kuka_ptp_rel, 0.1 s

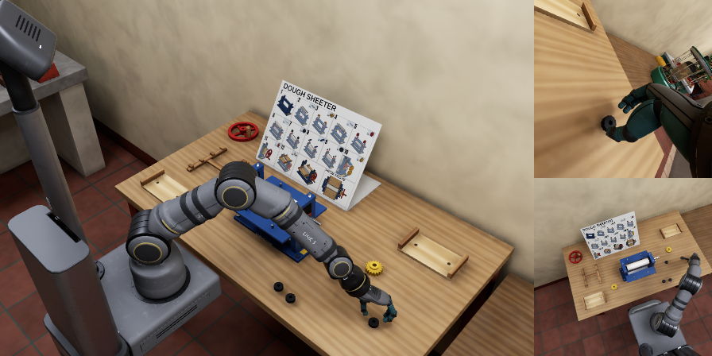R joints 44 48 -8 92 -18 4 30, 408 -426 844, 0 0 -100, 50 -86 0, 38, tips 13 14 104, 18 65 105, 4 65 105. Torso joints 573. Base. Camera -374 -855 2015, 54 56 -64, 70 -71 -3

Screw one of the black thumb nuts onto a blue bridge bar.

PTP_REL {A1 -0.22, A2 1.17, A3 -0.35, A4 -0.42, A5 0.18, A6 -0.75, A7 0.17}
GRIP(38.2)
